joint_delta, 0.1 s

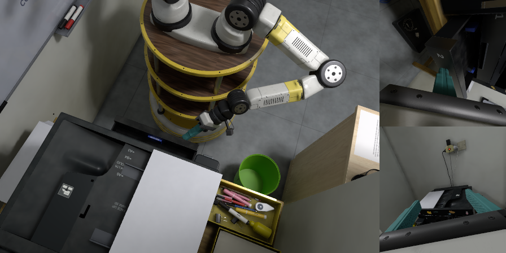R joints 24 -46 -16 139 69 53 86, 368 -220 633, 93 34 -13, 34 -94 -4, 110. L joints 83 94 62 138 38 -32 -64, 511 102 49, 57 -56 -60, 39 -45 80, 0. Camera 921 200 1204, -37 -8 -93, -34 94 6

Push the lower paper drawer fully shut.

L446589546471404369553501
